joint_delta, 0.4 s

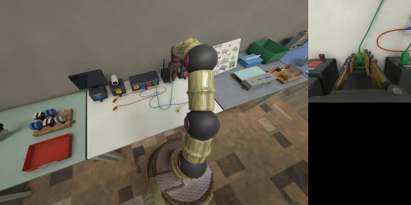R joints 12 29 18 74 0 59 -19, 697 -140 55, -1 0 -100, -13 99 0, 30. Torso joints 68. Base. Camera 48 174 746, 53 -12 -84, -22 -98 0

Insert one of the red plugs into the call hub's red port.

R491465495520500520501501 B500500500
